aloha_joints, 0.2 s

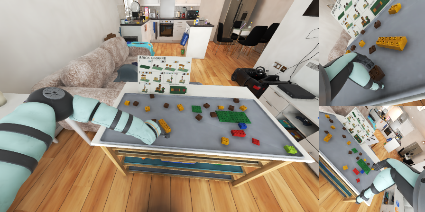R joints -65 82 111 122 139 -97 49, 308 -439 383, 0 0 -100, 100 0 0, 81, tips 13 -10 103, 18 89 104, 3 90 105. L joints 102 34 -108 104 71 -83 145, 517 46 24, 0 0 -100, -98 -20 0, 55, tips 13 -6 105, 18 -73 106, 4 -73 105. Torso joints 184. Base. Head 0 31. Camera 188 -2 552, 73 0 -68, 0 -100 0
[1.779, 0.593, -1.886, 1.814, 1.245, -1.450, 2.530, 0.68, 0.013, -0.006, 0.105, 0.018, -0.073, 0.106, 0.004, -0.073, 0.105, -1.139, 1.426, 1.933, 2.129, 2.420, -1.701, 0.854, 1.00, 0.013, -0.010, 0.103, 0.018, 0.089, 0.104, 0.003, 0.090, 0.105, 0.184, 0.000, 0.000, 0.000, -0.002, 0.549]

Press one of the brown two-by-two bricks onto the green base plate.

[1.779, 0.593, -1.886, 1.815, 1.244, -1.450, 2.531, 0.62, 0.013, -0.009, 0.105, 0.018, -0.069, 0.106, 0.004, -0.067, 0.105, -1.139, 1.426, 1.933, 2.130, 2.420, -1.701, 0.854, 1.00, 0.013, -0.010, 0.103, 0.018, 0.089, 0.104, 0.003, 0.090, 0.105, 0.184, 0.000, 0.000, 0.000, -0.002, 0.549]
